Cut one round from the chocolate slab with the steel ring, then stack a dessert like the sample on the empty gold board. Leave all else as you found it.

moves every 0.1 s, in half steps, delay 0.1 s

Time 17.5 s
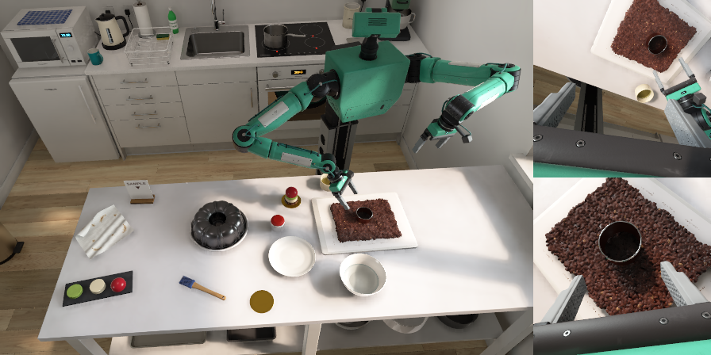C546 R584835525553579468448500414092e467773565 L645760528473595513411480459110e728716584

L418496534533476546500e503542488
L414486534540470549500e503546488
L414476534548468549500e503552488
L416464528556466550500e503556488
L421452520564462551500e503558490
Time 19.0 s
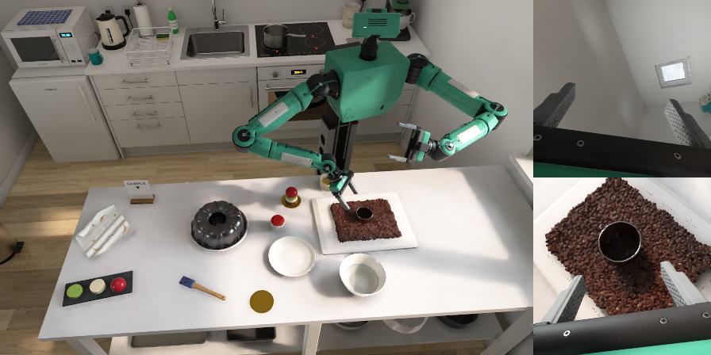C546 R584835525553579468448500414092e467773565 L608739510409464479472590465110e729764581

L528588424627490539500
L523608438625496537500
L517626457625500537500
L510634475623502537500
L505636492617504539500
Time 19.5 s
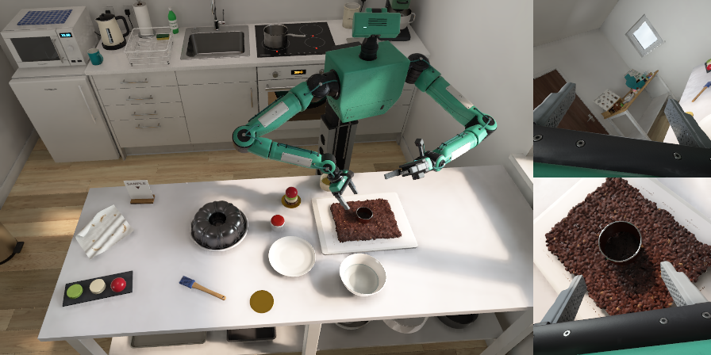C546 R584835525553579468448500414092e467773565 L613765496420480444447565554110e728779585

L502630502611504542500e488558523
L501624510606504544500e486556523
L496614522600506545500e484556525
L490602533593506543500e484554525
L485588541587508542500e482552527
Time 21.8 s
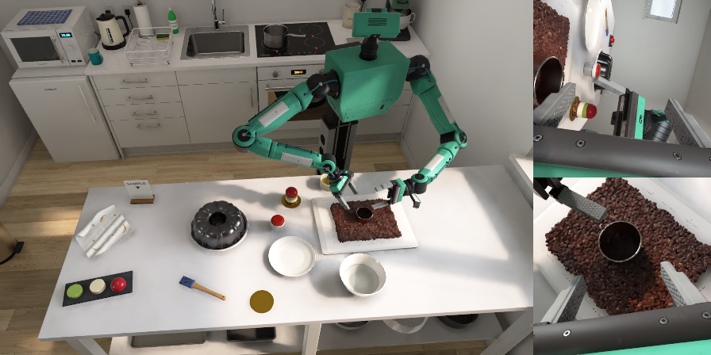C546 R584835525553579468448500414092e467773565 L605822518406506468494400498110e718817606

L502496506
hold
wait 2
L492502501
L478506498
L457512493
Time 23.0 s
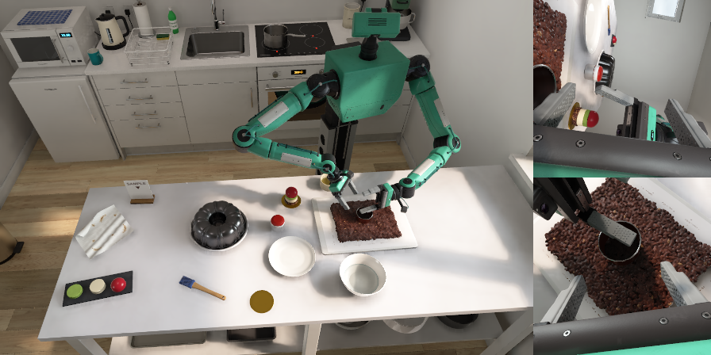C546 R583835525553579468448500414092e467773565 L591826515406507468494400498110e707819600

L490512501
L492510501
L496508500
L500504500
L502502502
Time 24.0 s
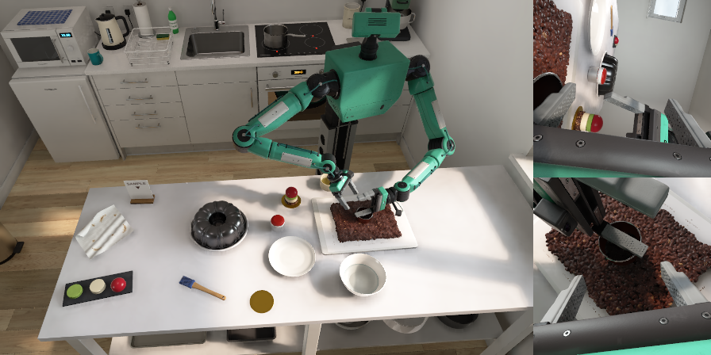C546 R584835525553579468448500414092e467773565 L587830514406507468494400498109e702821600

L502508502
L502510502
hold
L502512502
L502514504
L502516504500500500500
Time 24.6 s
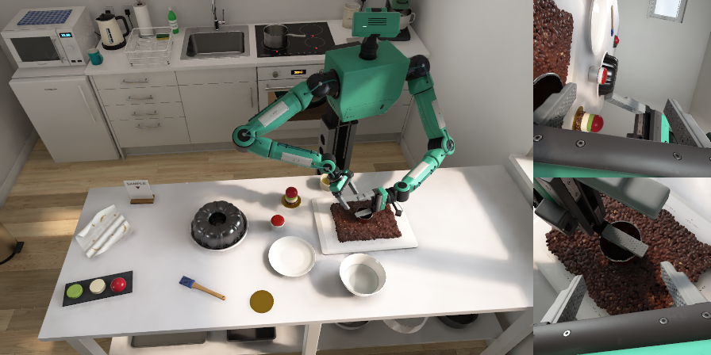C546 R584835525553579468448500414092e467773565 L587830514406507468493400498108e702821599

L502518504
L502520504
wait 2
L502520502
L502522502
L502524504
hold
L502526504
L502528504
hold
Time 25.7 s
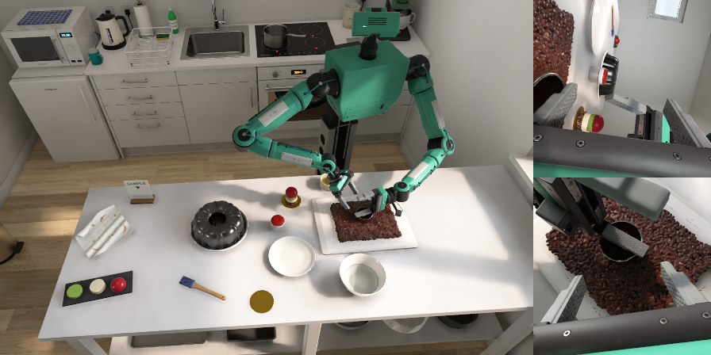C546 R584835525553579468448500414092e467774565 L587831514406507468493400498106e702822599

L502530504
L502530504
L500530502
L498532502502500500503
hold
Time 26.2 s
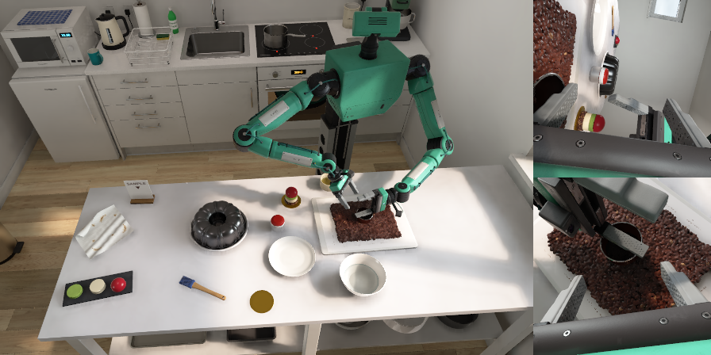C546 R584835525553579468448500414092e467774565 L588832514406508468493400498106e701822600

L498530504
L498506498500500500500
hold
hold
hold
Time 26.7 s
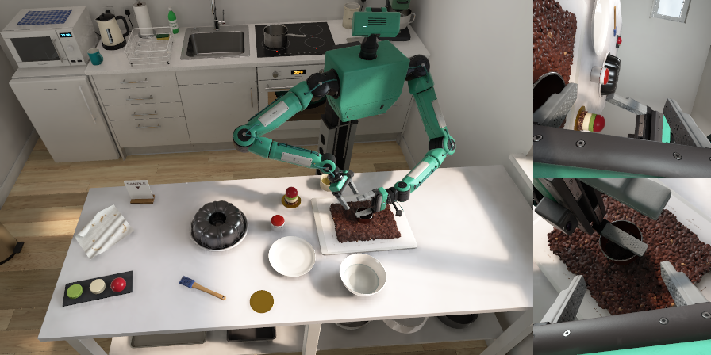C546 R584835525553579468448500414092e467774565 L588831514406509468492400497106e702820598

hold
L498512500
L496510502
L496508502
L498506502
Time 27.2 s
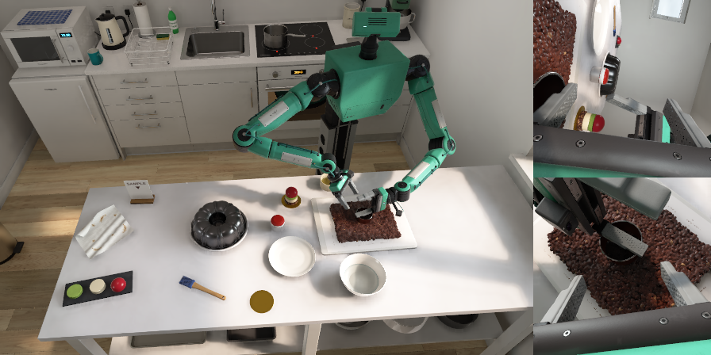C546 R584835525553579468448500414092e467774565 L588831514406509468492400497106e702821599

L498504502
L498502502
L498500502
hold
L500498502
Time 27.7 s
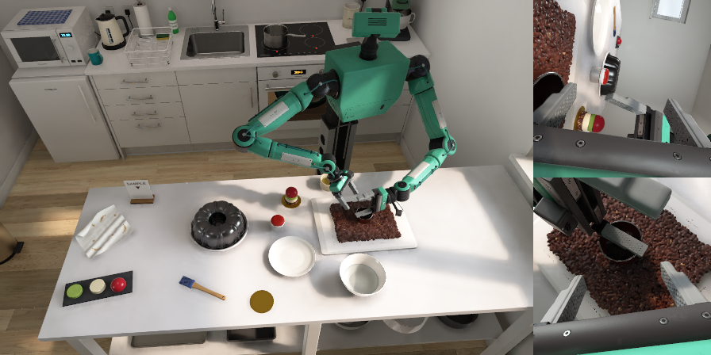C546 R584835525553579468448500414092e467773565 L587830514406509468492400497108e703820598

hold
hold
hold
hold
L500496502500500502500
L500492502500500504500
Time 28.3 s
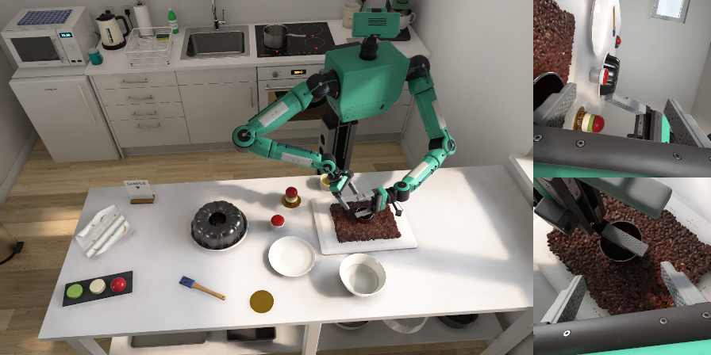C546 R584835525553579468448500414092e467773565 L587830514406508468492400498108e703821599

hold
hold
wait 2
L502500504
L500502504
hold
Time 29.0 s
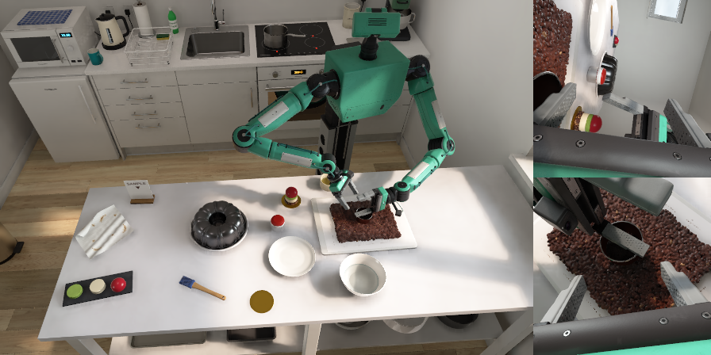C546 R584835525553579468448500414092e467773565 L587830514406507468494400497108e702821599

L500502502
L502502502
L502502504
L502502504
L502504502
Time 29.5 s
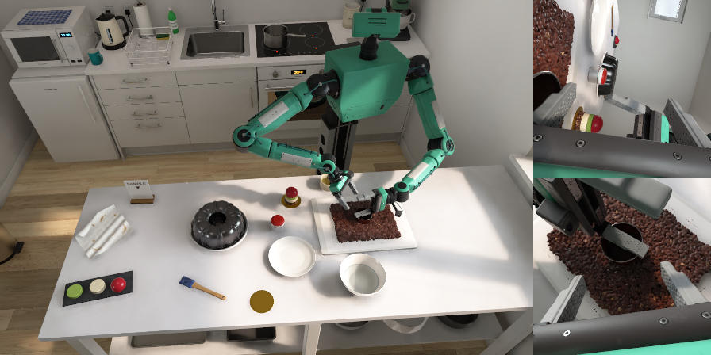C546 R584835525553579468448500414092e467773565 L587831514406507468494400497108e702822600

L500504502
L500502504
L502512504
L502512504
L502514504
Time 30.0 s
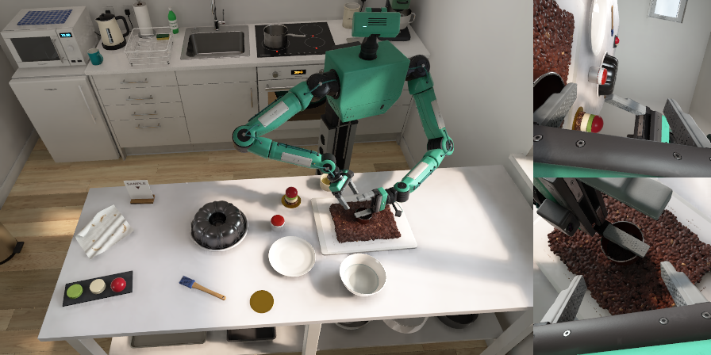C546 R584835525553579468448500414092e467773565 L587831514406507468493400498106e701822600

L502516504
hold
L502518504
hold
hold
L502518504
L502520504
hold
hold
L502522504
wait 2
L502524504
hold
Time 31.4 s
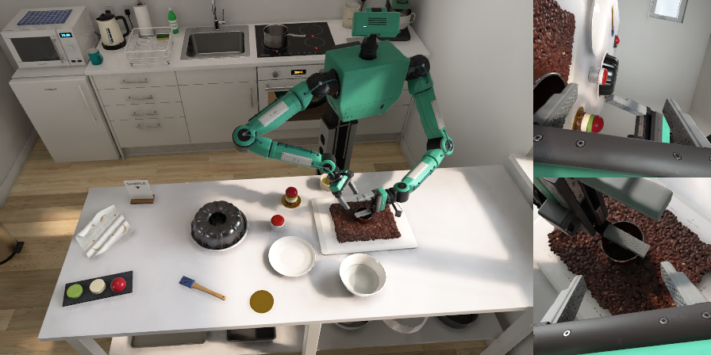C546 R584835525553579468448500414092e467774565 L587831514406507468493400498105e701822600

hold
hold
L502526504
hold
hold
L502528504
hold
hold
L502530504
hold
L502532504
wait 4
L500534504
hold
hold
L500536502
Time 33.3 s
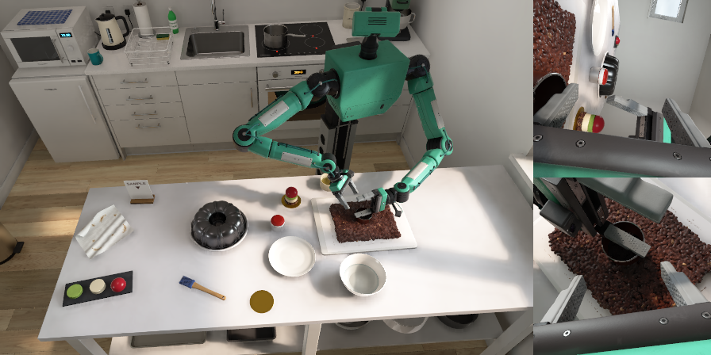C546 R584835525553579468448500414092e467774565 L587831514406507468493400498103e700822599

hold
hold
L500538504
hold
hold
L500540502
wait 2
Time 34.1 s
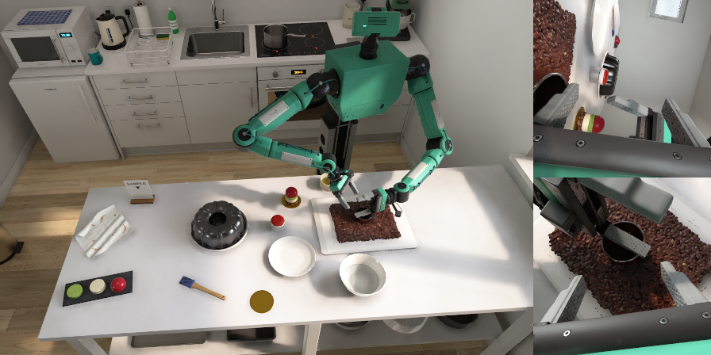C546 R584835526553579468448500414092e467774565 L587831514406507468493400498102e700822599

hold
hold
hold
L502540504
hold
hold
hold
hold
L502542504
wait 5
L502538504
L504536504
L502532504500502502500
L502530506500504502500
L503530508500510502500
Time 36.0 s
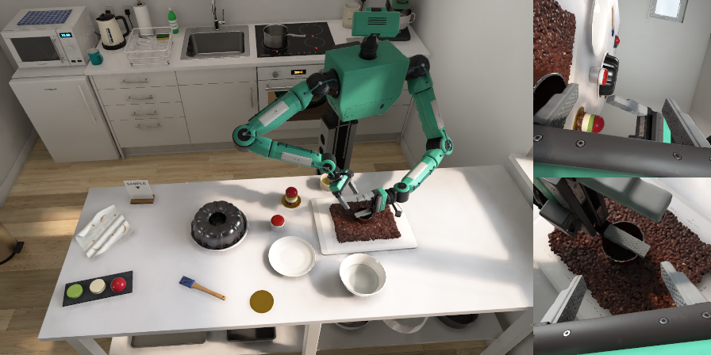C546 R584835525553579468448500414092e467774565 L587831514406507468493400498103e700822600

L501530510500514502500
L501532510500516500500
L501532510500516500500
L503532510500516502500e484506497
L501532512500516502500e484504497
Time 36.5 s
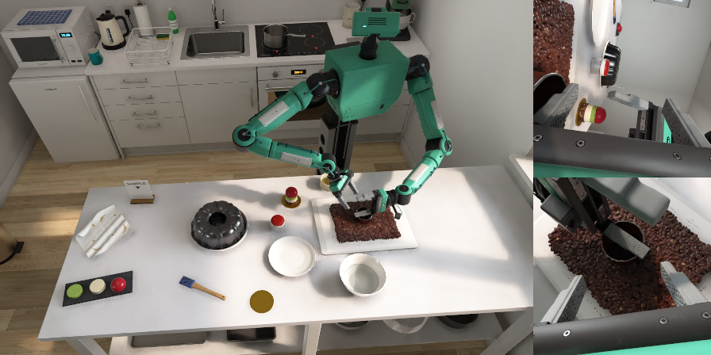C546 R584835525553579468448500414092e467774565 L587831515403507477493400499103e699822598

L501532512500516500500e482506497
L501532510500516500500e480508499
L503532508500506502500e484512507
L504532502502496502500e493516517
L504532500502490502500
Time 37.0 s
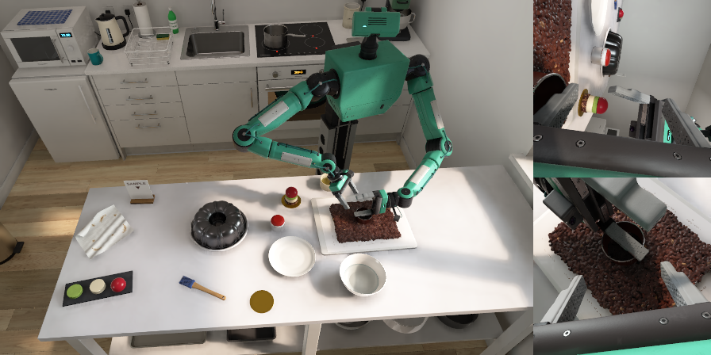C546 R584835525553579468448500414092e467773565 L587831516401507485493400500104e698820596

L506532498500486502500
L506532498500484502500
L506532498502484502500
L506532498502484502500
L506530498502482502500
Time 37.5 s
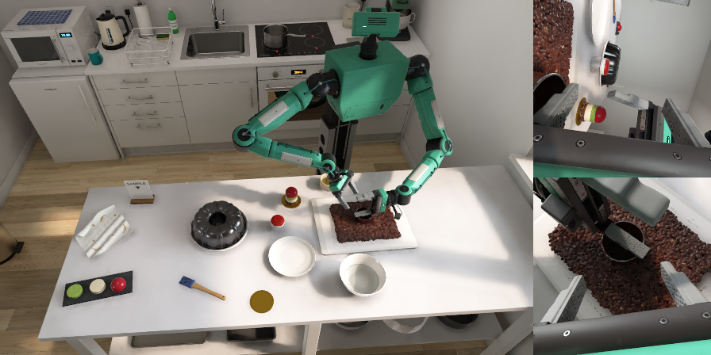C546 R584835525553579468448500414092e467774565 L587831514403507476493400499104e699821598

L506530498500486502500
L506530500500490502500
hold
L504532502
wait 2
L504524502
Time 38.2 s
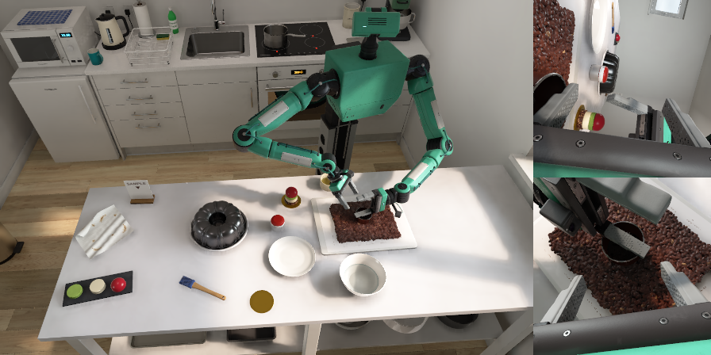C546 R584835525553579468448500414092e467774565 L587831514405507470493400498104e700822599

L504518502
L504512502
L504508502
L504504504
L504500504
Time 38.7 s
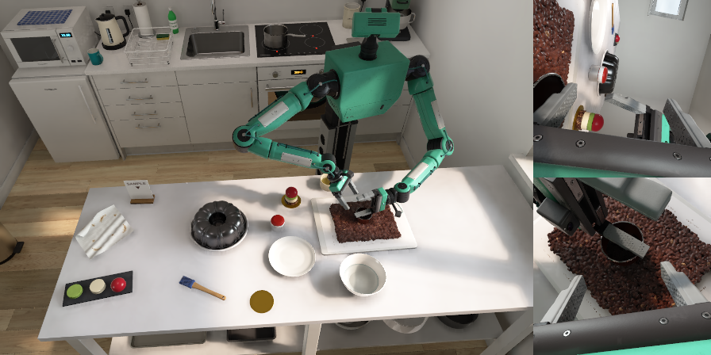C546 R584835525553579468448500414092e467774565 L587831514405507469493400498107e701822599

L504500504
L502490504
L500490504
L500492504
hold
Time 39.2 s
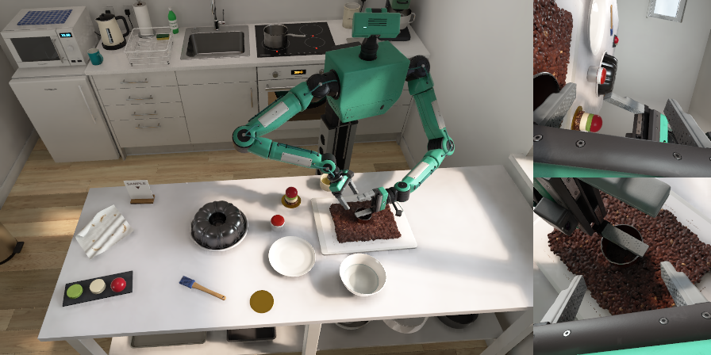C546 R584835525553579468448500414092e467774565 L587830514405507468494400498108e702822600

L502498502
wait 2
L500502504
L498504506
L498506506
L498504504
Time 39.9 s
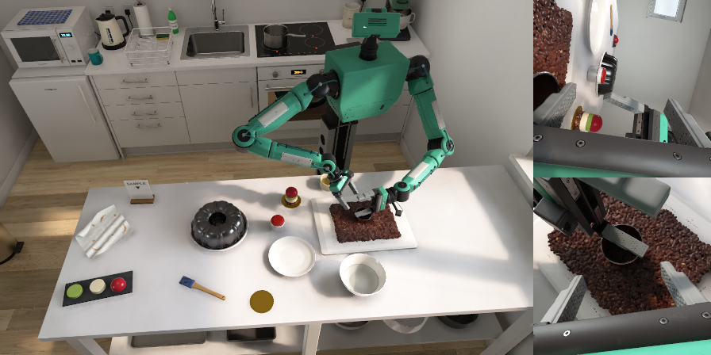C546 R584835525553579468448500414092e467773565 L587830514405507468494400498108e702822600

L500504502
hold
hold
L502500504
hold
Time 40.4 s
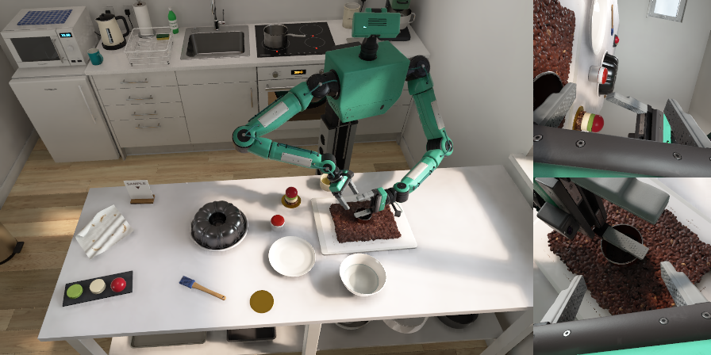C546 R584835525553579468448500414092e467774565 L587831514405507468494400498108e701823600

hold
L500500502
hold
hold
L502502502
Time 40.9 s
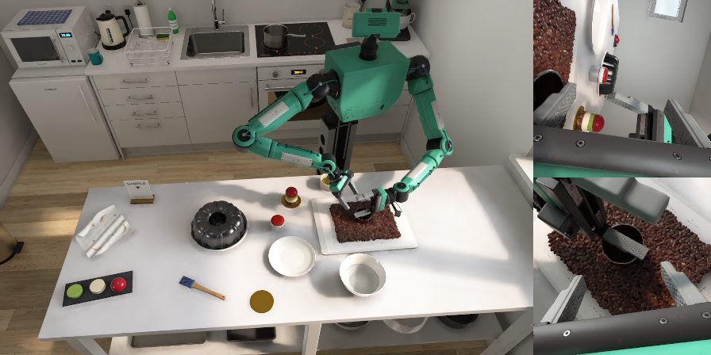C546 R584835525553579468448500414092e467773565 L587831514405507468494400498108e701823600

hold
L500506502
hold
L502512504
hold
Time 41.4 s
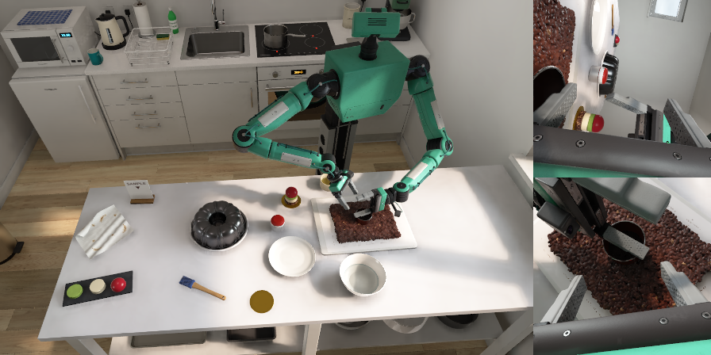C546 R583835525553579468448500414092e467774565 L587831514405507468493400498105e701823600

L504510504
L504510502
L506510502
L506512502
L506514502
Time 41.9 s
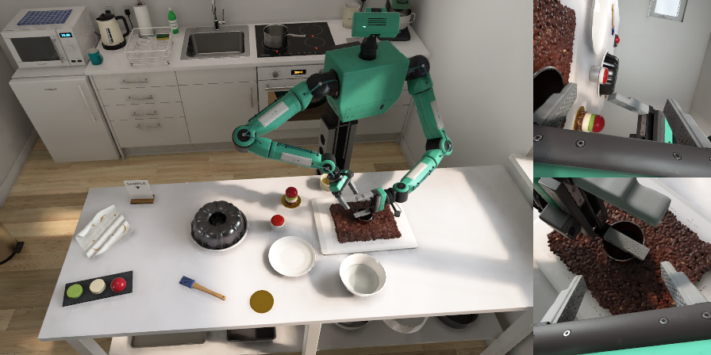C546 R583835525553579468448500414092e467774565 L586832514405507468493400498106e700823600

L506514502
hold
L506514500
hold
L506516502
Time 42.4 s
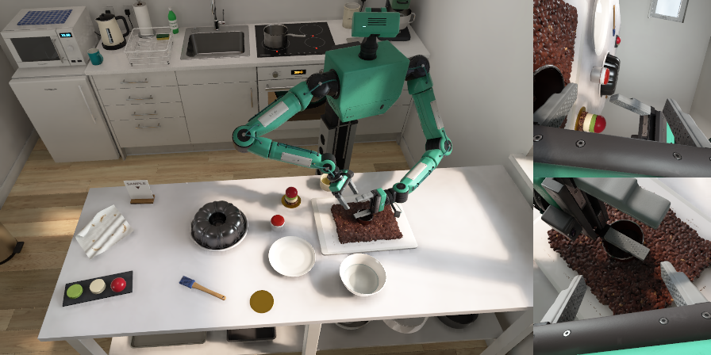C546 R584835525553579468448500414092e467774565 L586833514406507468493400498106e700823600

L506518502
hold
L506520502
L506522502
hold
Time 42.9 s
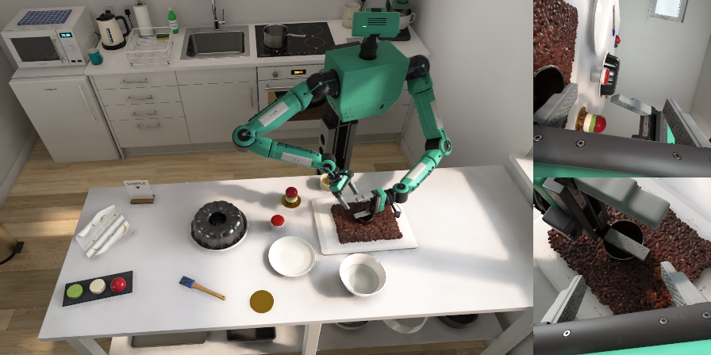C546 R584835525553579468448500414092e467774565 L587833514406507468493400498105e700824601

L506524502
R502500500
L508526501
L508526501
L508528501e495508510
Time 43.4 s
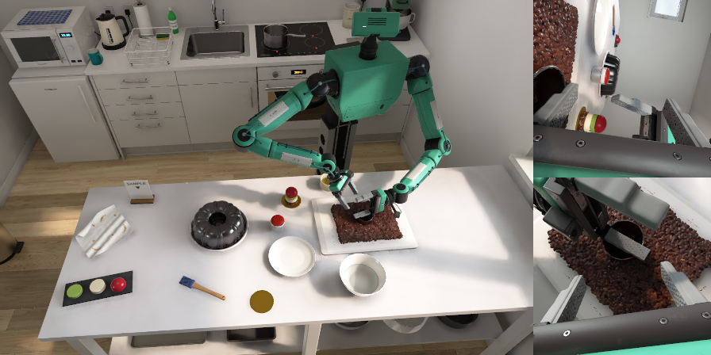C546 R584835525553579468448500414092e467774565 L586833514405507468493400498104e699824601

Le493508511
L508530501
L508530501
L508530501
L508530501
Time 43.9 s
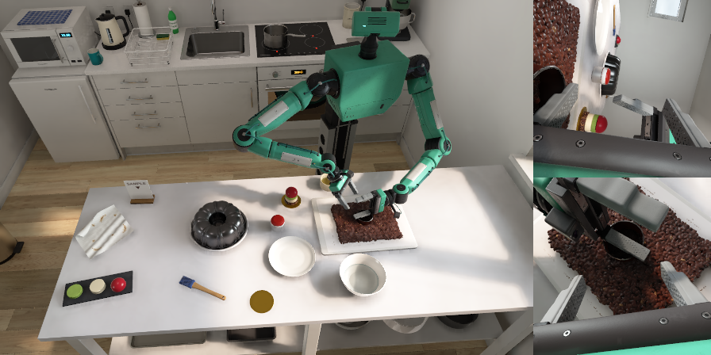C546 R584835525553579468448500414092e467774565 L586834514405507468493400498104e699823601

hold
hold
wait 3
L508526501
L508528503
hold
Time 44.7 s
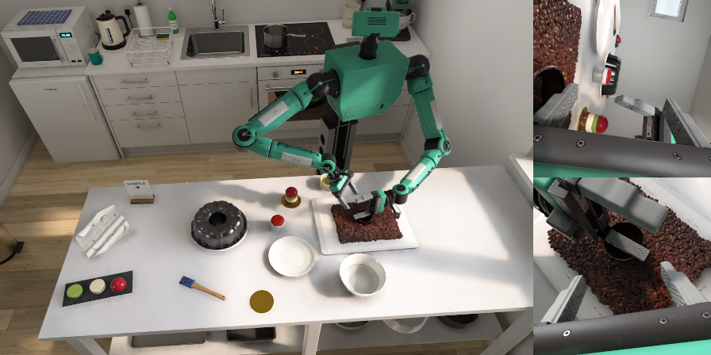C546 R584835525553579468448500414092e467774565 L586834514405507468493400498104e699824601

hold
L508526503
hold
hold
L508528505
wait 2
L506528506500502502500
L507530508502506502500
L507530510502510502500
L505530512500514502500
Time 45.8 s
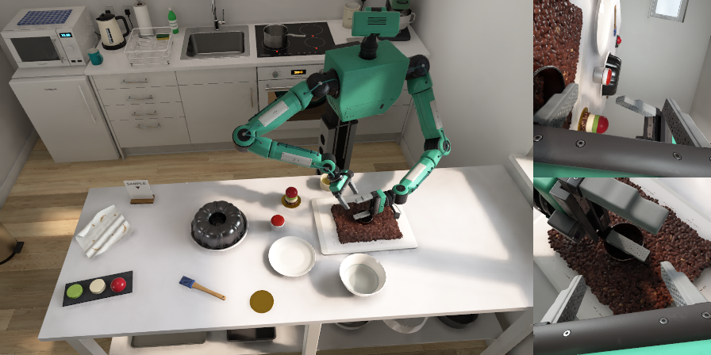C546 R584835525553579468448500414092e467773565 L586835514405507469493400498104e698824601

L505530512500516502500
L505530514500518502500
L505530514500518502500
L505530514500516502500
L505530512
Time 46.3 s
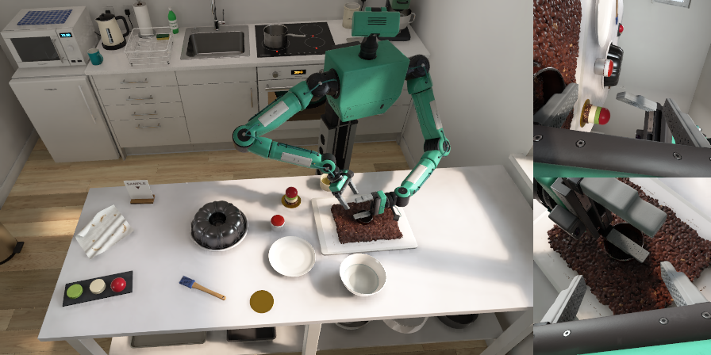C546 R584835525553579468448500414092e467774565 L586835515403507477493400499104e697823599

hold
hold
L505522510
L505514510502508502500
L505506510
L507496510
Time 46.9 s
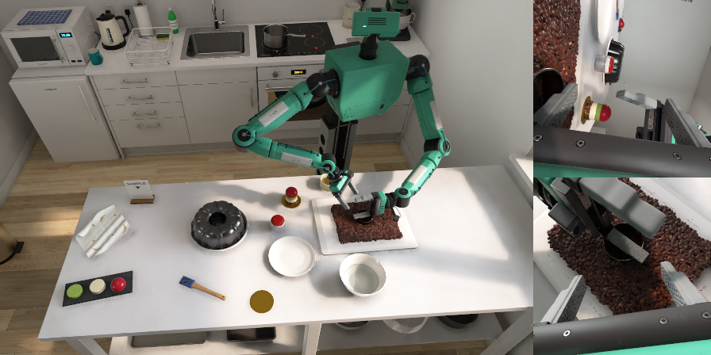C546 R584835525553579468448500414092e467774565 L586834515402507480493400499105e697823598

L507480510
L511464509
L527456510494506496500e535474487
L551462514487510491500e551466490
L576468518481514487500e564462501
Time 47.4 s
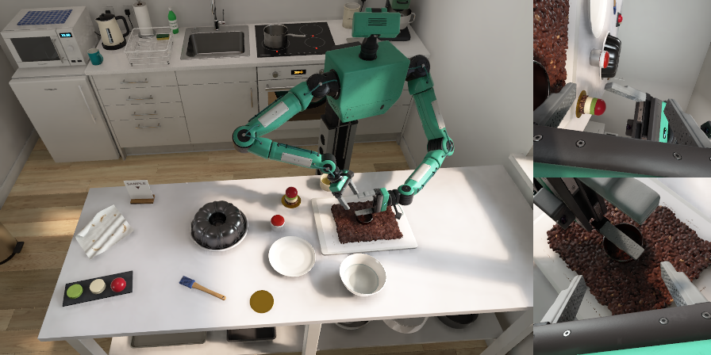C546 R584835525553579468448500414092e467774565 L590828517402509484491400501108e705818597

L590474521479516484500
L588478522479516484500
L576482518481514487500
L551488514487510491500
L533492510492506495500
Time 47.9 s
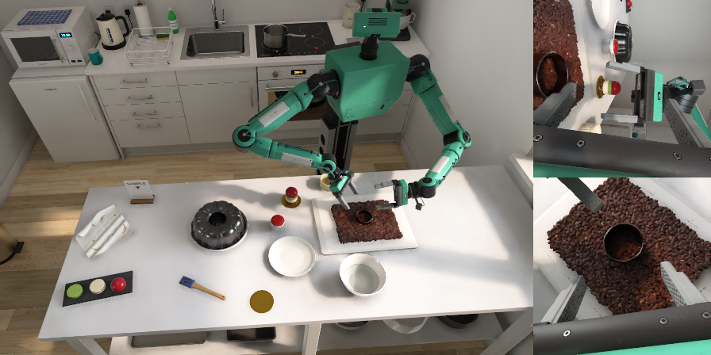C546 R584835525553579468448500414092e467773565 L611822521402519493480404520108e720810600

L515494507
hold
hold
L502500502
R502500502 L504500502500502498460
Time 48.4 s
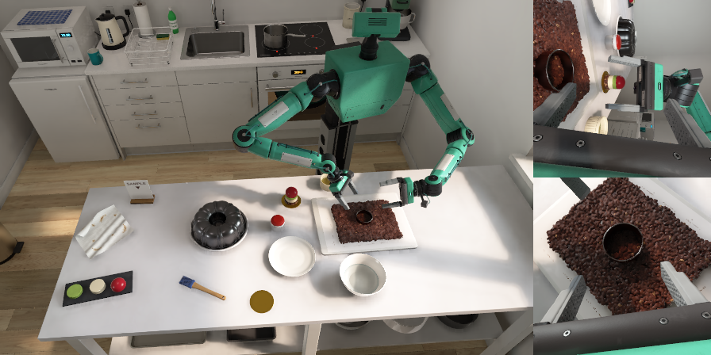C546 R584835525553579468448500414092e467773565 L614821522402521495479405523108e721809600

R508504497 L510498501498502496460
R518512493 L518496499494504494460
R529522484 L534496493487510491460
R540530477 L549496488481514487460e515472485
R544534473 L563496485477516484461e519464483
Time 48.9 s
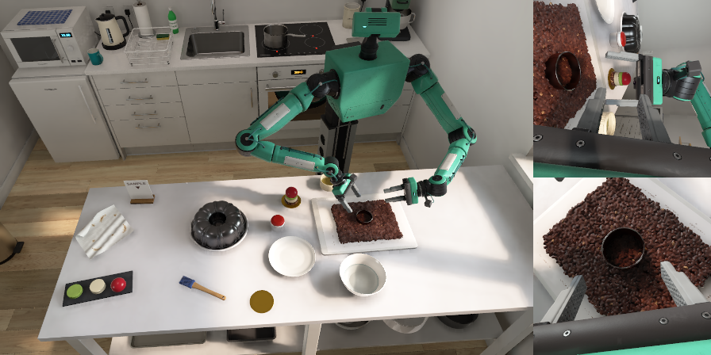C546 R588838522553579468448500414092e470777562 L619821521403526498475408531028e722807599

R544536475 L567496485477518482500
R535532481 L569494485475520482500
R527528488 L567494485474520480500
R519526491 L567494485474520480500
R514526493 L569494485474520480500
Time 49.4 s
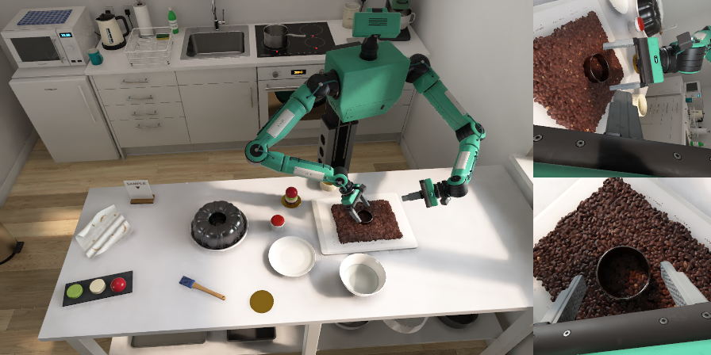C546 R597848516553579468448500414092e479786556 L636820516409542507468423555000e727798595

R510524495 L569494483475518482500
R508518497500500500460 L569492483475518482500e513460485
R504510500500500500460 L569494483474518480500
R502502502498500500460 L571494483474520480500
R500500504498500500460 L569494483474520480500
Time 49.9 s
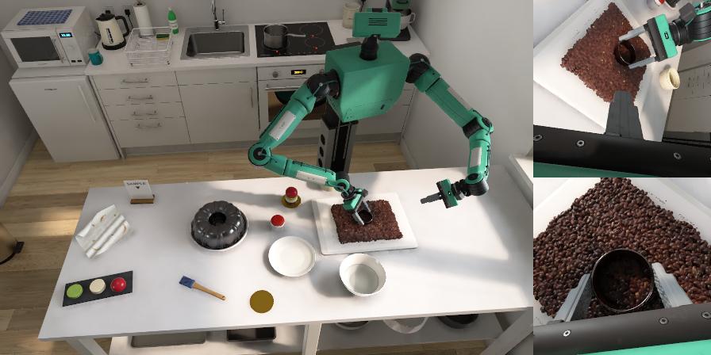C546 R599853514553579469448501414071e483789555 L655818510420559510468444576000e731788593

R500500504500500500490 L569494481474518480500
R500500504500500500490 L569494481474518480500
R500498502500500500490 L569494481474520480500
R500492502 L571492481474520480500
R500486502 L571492481475518482500e510468493
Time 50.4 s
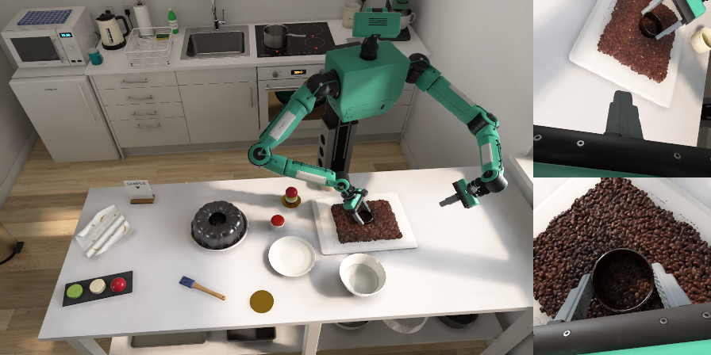C546 R599853515553579468448500414071e482790556 L673817505433574508476469592000e734781591

R500480502 L571492481475518482500
R500478502 L569492481474518480500
R500472502 L565492481477518482500
R500466502 L557492484479516484500
R500452502 L541494489485510487500
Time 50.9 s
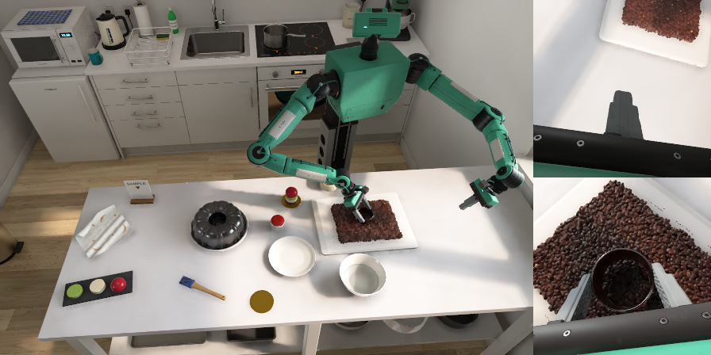C546 R599847515553578468448500414071e482788555 L691816499446584500489493599000e737774591

R498442502 L526496494489506493500
R498446504 L512498497
R500462502
R500482502 L498498502500500498500
R500494502
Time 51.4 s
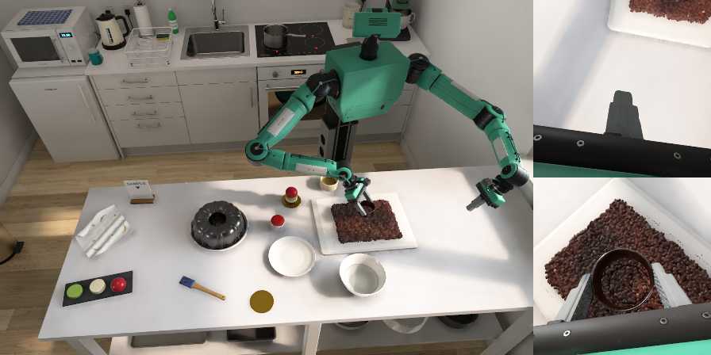C546 R599835515553578468448500414071e480783554 L696815497450587497493500600000e737772591

hold
hold
R500498502
hold
R500498500
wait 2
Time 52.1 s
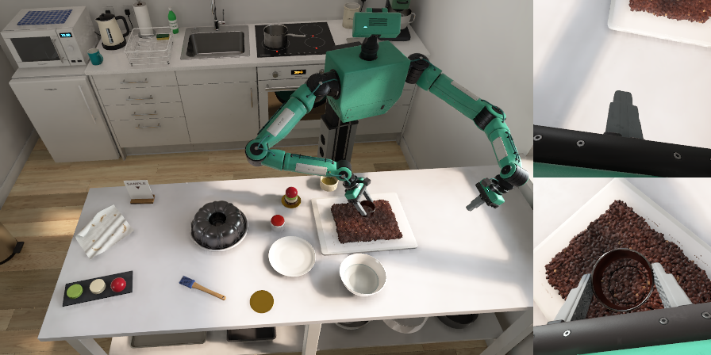C546 R599835514553578468448500414071e480783554 L696815497451587497493500600000e738772591

hold
R500510502e506500496 L488498507
R500526502e506506498 L473498512
R500540502 L449498520
R500548504 L426498526
R500544504 L408498531e494508496
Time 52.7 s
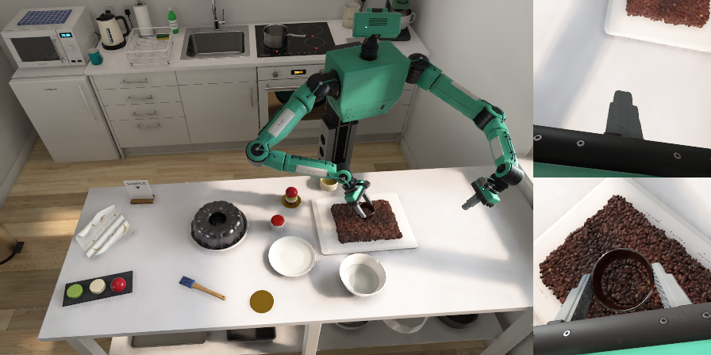C546 R599840514553578468448500414071e481784554 L690815499451587497493500600000e738773592

R500532504 L402498535e492508495
R498516502 L406496535500500502500e489510493
L416498530e485510487
R500498502 L440498523
L463498515
